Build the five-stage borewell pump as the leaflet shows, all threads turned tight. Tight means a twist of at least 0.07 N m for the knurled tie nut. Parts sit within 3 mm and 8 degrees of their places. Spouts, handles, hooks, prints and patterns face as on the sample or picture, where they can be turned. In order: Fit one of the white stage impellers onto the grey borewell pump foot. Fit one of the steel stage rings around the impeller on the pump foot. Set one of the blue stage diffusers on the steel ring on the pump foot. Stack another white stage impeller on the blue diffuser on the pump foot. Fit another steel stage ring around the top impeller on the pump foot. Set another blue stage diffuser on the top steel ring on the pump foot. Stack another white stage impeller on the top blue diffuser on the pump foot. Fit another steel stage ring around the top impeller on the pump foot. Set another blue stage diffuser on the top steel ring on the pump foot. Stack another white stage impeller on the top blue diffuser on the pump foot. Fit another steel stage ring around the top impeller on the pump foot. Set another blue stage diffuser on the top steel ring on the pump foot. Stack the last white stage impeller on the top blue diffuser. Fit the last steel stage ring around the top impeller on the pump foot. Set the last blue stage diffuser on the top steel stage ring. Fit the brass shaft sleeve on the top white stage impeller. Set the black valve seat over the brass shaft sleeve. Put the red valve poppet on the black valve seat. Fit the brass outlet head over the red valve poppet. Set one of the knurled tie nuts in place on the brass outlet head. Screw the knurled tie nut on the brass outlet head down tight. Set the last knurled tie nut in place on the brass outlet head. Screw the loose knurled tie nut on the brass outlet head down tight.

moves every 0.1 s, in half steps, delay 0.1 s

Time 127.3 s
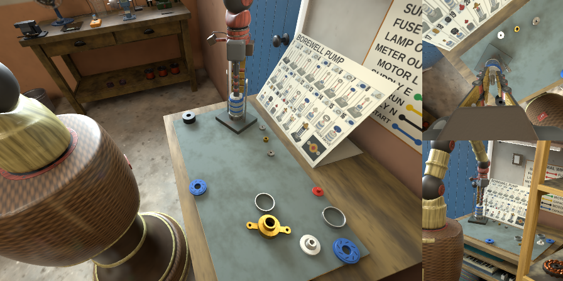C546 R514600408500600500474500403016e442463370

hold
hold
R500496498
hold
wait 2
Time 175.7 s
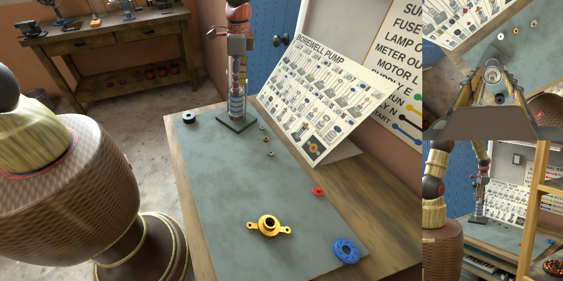C546 R515596408500600500475500403052e440461369

R498502498500500502512
hold
hold
hold
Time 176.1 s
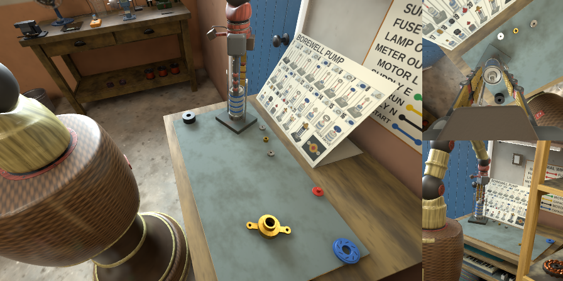C546 R515596408500600500476499403053e440462369

hold
hold
Re509498505
hold
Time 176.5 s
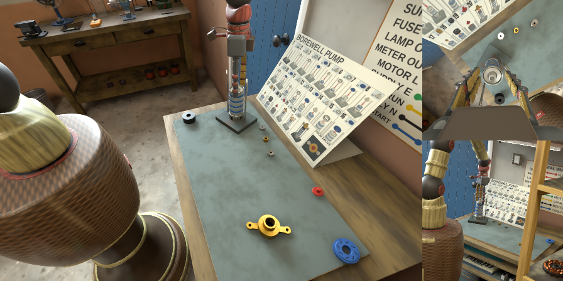C546 R514597408500600500476500403064e440462369

hold
hold
hold
R498482498500500498503
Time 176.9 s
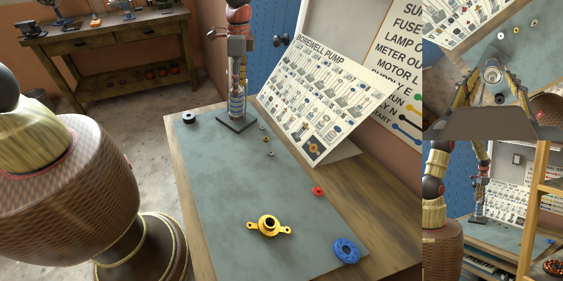C546 R514597408500600500476500403064e441461370

R498466498
R499442496
R502428488500502502500
R513424466500504502500
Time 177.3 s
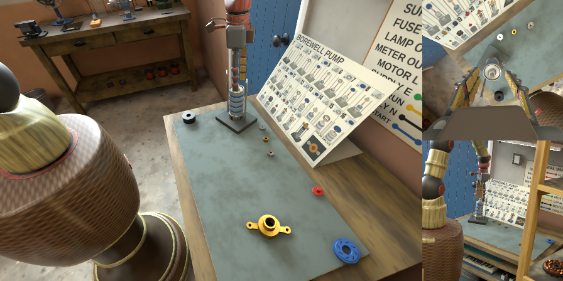C546 R514589408501600500475500403068e438458368

R524434440500504500500
R534456416500506500500
R540476401500508500500
R545494394500508500500
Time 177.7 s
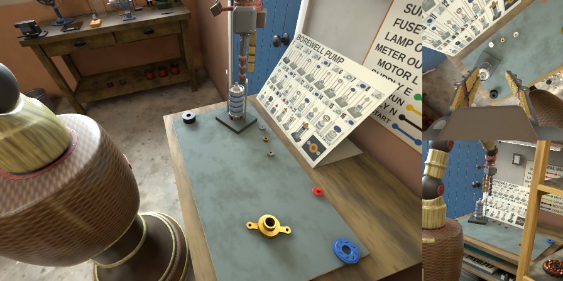C546 R520577394500600500472500404067e435453361

R545502394500506500500
R543508395498508500500
R541512395498508500500
R540518397498508498500
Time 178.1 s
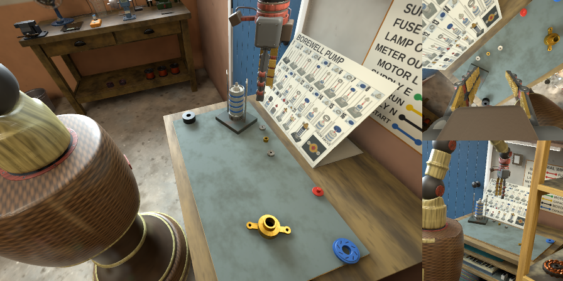C546 R530578372499600501466501406067e440455352

R540522397498508498500
R540526399498508498500
R540528401498508498500
R540530401498508498500
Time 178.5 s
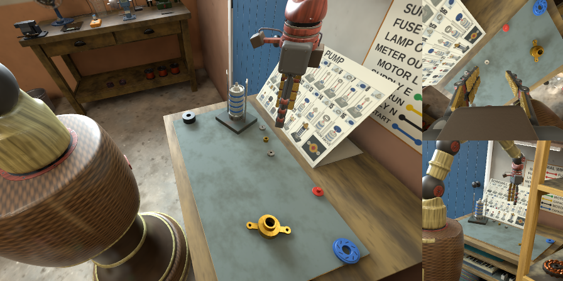C546 R539584350500600501461500408067e447459344

R540530401498508498500
R538534403500508498500
R538536403500508498500
R536540404498508498500
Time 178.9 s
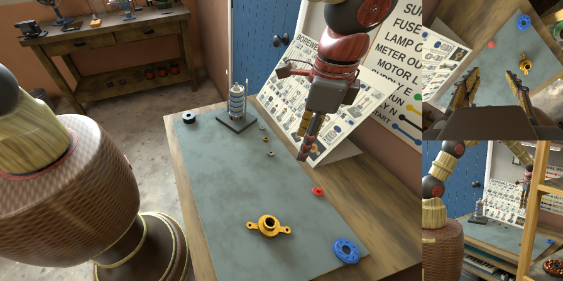C546 R547590332500600501456501410067e456467335

R537542406498508498500
R537544408498508498500
R539544407498508498500
R537550410498508498500
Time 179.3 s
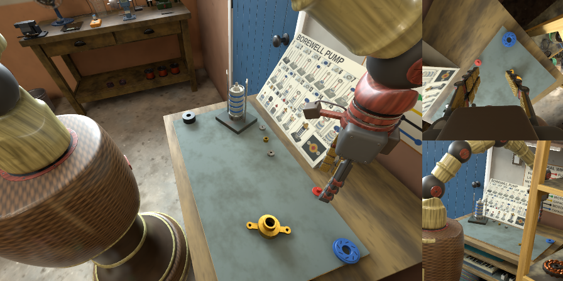C546 R557601309500600500450500413067e465477325

R536554414500506498500
R531558423500506498500
R526558431498506498500
R518556455498504498500
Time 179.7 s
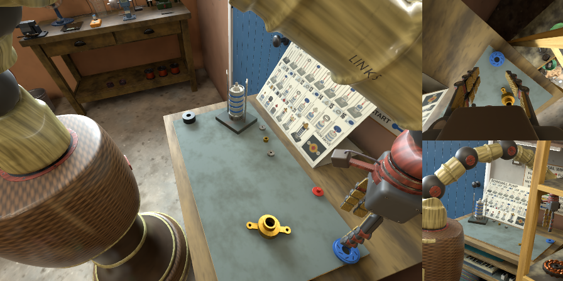C546 R564613291499600501446500416067e473492315

R510550474
R503538492
R500524500
R498510502500502498500
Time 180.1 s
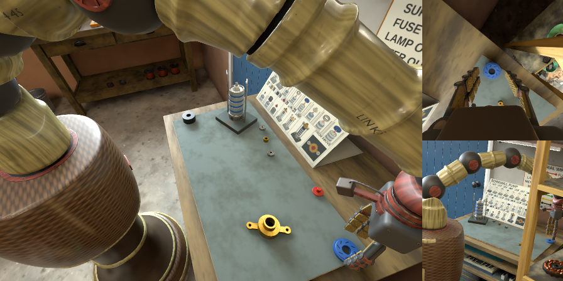C546 R567624286499600500445500417067e477502311

hold
R496496501
hold
hold
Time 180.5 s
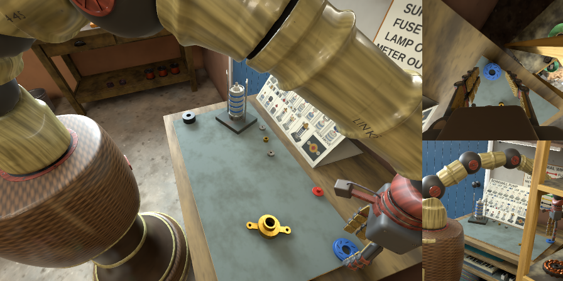C546 R567625286500600500444500417067e477503310

hold
R496496503
hold
R494494503
R496494503
hold
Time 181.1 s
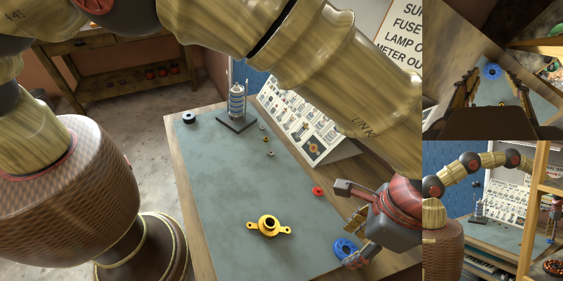C546 R566625286500600500444500417067e477502311

hold
R498508500
R498520500
R498526500
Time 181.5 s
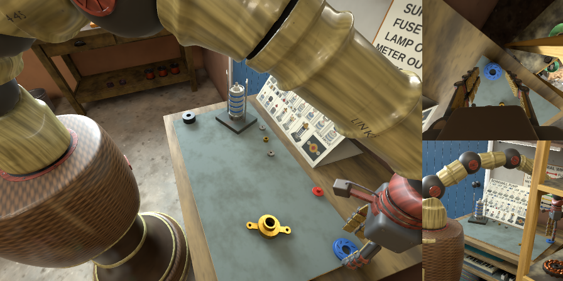C546 R567626287500600500444500417067e477503311

R498520500
hold
R496498501
hold
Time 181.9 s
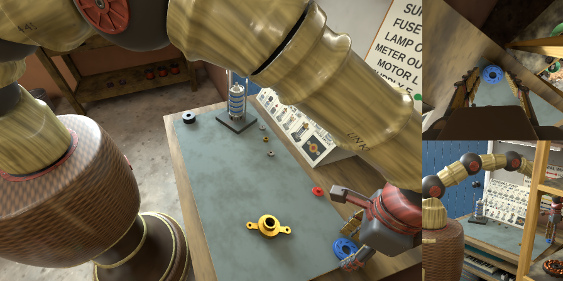C546 R567630287500600500444500417067e479506310

hold
R498496500500502500480
hold
hold
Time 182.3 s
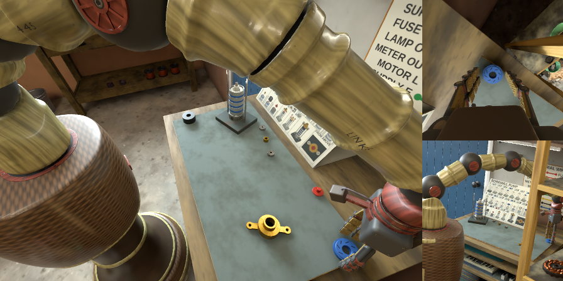C546 R567630287500600500444500417067e479506310

R496496501
hold
hold
hold
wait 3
